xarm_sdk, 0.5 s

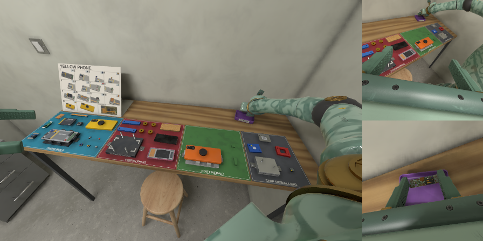R 501 -726 53, 49 -54 -68, -73 -68 1, 55. L 453 142 372, 1 -92 -39, -99 -5 9, 110. Base. Camera 126 -42 568, 64 -37 -67, -50 -87 0
right.set_servo_cartesian([500.7, -725.7, 52.7, 179.4, -46.8, -46.9])
right.set_gripper_position(426)
left.set_servo_cartesian([453.1, 141.6, 371.6, 167.2, -66.4, -75.3])
left.set_gripper_position(850)
base.move(0.0, 0.0, 0.0)

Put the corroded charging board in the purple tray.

right.set_servo_cartesian([499.1, -714.8, 16.4, 179.4, -46.8, -46.8])
right.set_gripper_position(349)
left.set_servo_cartesian([453.1, 141.7, 371.5, 167.2, -66.4, -75.3])
base.move(0.1, 0.0, 0.0)
